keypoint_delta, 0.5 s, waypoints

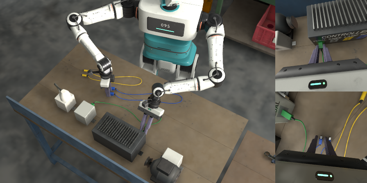R -207 1583 1120, 0 100 1, 13 -1 99, 30. L -6 1559 837, -30 82 -48, -84 0 54, 17. Base. Camera 1607, -2 82 58, 100 2 0

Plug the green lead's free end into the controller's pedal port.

R500505500504501529497501470 L500500500489500507511500493
